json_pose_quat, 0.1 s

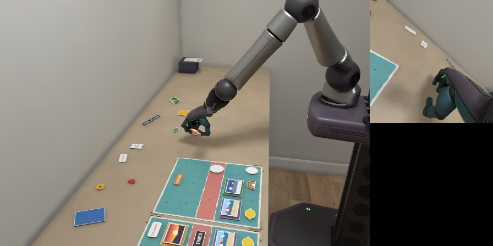R 548 226 824, -1 -12 -99, 100 -4 0, 20, tips 16 22 107, 17 72 108, 6 43 74, -10 40 66, -21 39 60. Base. Camera 169 1287 1439, 33 -83 -45, -93 -37 -2
{"arm": {"position": [0.548, 0.226, 0.824], "rotation": [0.041, 0.719, 0.692, -0.044], "gripper": 0.020, "thumb": [0.016, 0.022, 0.107], "index": [0.017, 0.072, 0.108], "middle": [0.006, 0.043, 0.074], "ring": [-0.010, 0.040, 0.066], "little": [-0.021, 0.039, 0.060]}, "base": [0.000, 0.000, 0.000]}

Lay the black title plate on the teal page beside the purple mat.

{"arm": {"position": [0.624, 0.187, 0.822], "rotation": [0.051, 0.737, 0.672, -0.056], "index": [0.016, 0.072, 0.108], "middle": [0.007, 0.044, 0.074]}}
